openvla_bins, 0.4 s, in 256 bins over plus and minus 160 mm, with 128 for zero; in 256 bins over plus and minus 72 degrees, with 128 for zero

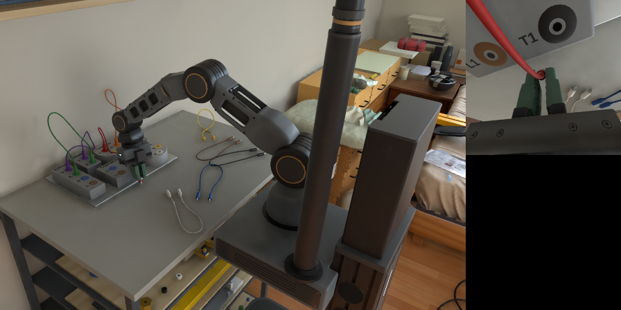R -309 64 1300, 10 93 36, 74 -31 60, 10. Base. Camera 772, 4 -86 -50

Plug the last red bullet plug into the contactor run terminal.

113 80 127 156 120 151 0 128 128 128
